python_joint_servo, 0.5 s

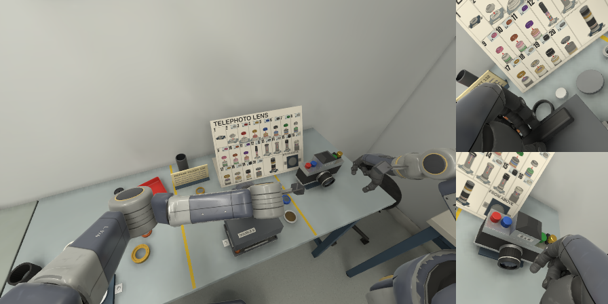R joints 99 65 -76 99 68 -70 -3, 422 -479 212, 0 0 -100, 100 -6 0, 34, tips 15 13 124, 15 80 125, 6 44 75, -10 40 66, -21 39 59. L joints -11 60 -80 88 26 -103 97, 408 -116 143, -6 -2 -100, -98 -17 6, 12, tips 15 -34 124, 20 -61 124, 4 -60 125, -12 -59 122, -28 -59 109. Torso joints 688. Base. Camera 114 -12 702, 70 -8 -71, -11 -99 0
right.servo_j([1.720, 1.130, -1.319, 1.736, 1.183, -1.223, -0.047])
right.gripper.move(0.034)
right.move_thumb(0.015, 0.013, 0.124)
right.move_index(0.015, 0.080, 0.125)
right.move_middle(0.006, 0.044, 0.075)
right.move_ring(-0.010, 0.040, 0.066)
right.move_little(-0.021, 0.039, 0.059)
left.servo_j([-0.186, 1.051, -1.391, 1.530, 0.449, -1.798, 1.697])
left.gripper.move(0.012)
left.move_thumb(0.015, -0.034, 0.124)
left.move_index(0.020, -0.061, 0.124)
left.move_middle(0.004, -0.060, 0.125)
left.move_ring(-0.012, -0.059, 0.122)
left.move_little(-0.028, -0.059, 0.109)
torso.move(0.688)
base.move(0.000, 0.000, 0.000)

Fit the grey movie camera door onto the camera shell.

right.gripper.move(0.035)
right.move_thumb(0.016, 0.013, 0.124)
right.move_ring(-0.010, 0.040, 0.067)
right.move_little(-0.021, 0.039, 0.060)
left.servo_j([-0.169, 0.985, -1.434, 1.488, 0.393, -1.711, 1.701])
left.gripper.move(0.000)
left.move_thumb(0.013, -0.066, 0.109)
left.move_index(0.020, -0.044, 0.118)
left.move_middle(0.004, -0.052, 0.121)
left.move_ring(-0.012, -0.054, 0.120)
